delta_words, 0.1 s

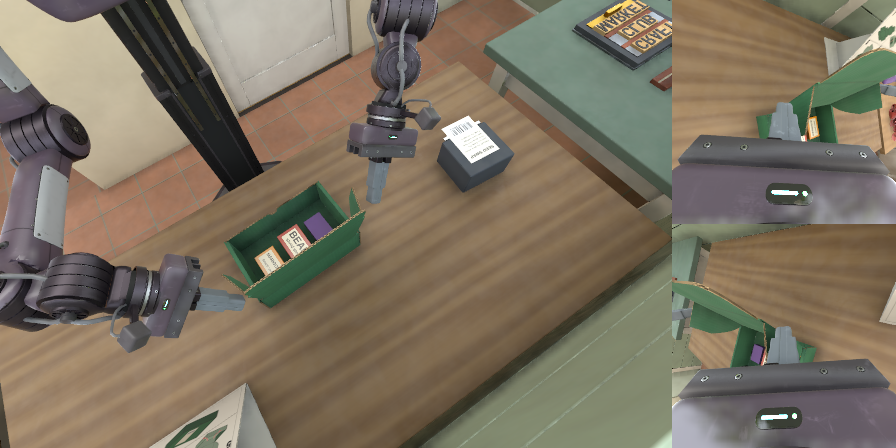R -213 529 107, 71 70 2, -45 49 -74, 0. L 17 530 290, -18 70 -69, -82 -49 -28, 0. Base. Camera 732, -9 91 41, 100 9 0

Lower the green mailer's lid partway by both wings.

R right 1 away 1 cw 1 open 1 L left 1 near 7 cw 1 B500500500
